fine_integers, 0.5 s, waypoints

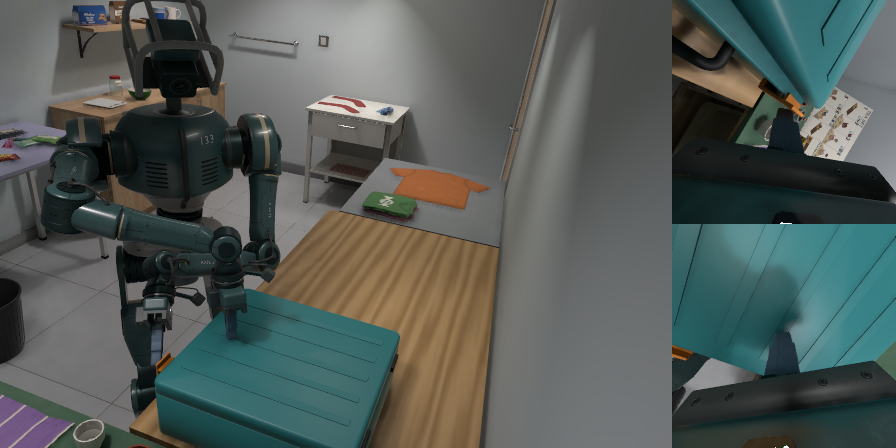R 482 28 940, 15 1 -99, 99 0 15, 0. L 478 -129 906, 75 -18 -63, 61 -15 78, 0. Base. Camera 1319 -182 1646, -79 42 -45, 42 90 9
48152,2786,93975,21489,21490,1656,0,47754,-12915,90588,18481,14590,6931,0,0,0,0

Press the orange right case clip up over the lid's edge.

48230,2884,93073,21495,21525,1677,0,48517,-12209,90518,18466,14654,6956,407,-2,4,0
